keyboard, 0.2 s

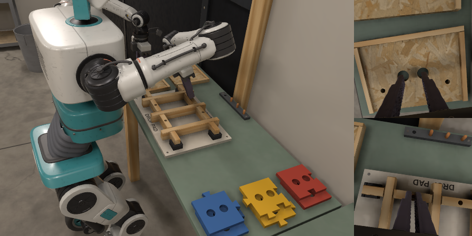R 90 648 1028, 32 94 14, 40 0 -92, 8. L -135 674 1239, 0 100 0, 45 0 -89, 37. Base. Camera 707, 3 60 80, 100 -5 0

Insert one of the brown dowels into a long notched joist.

R> f7 x8
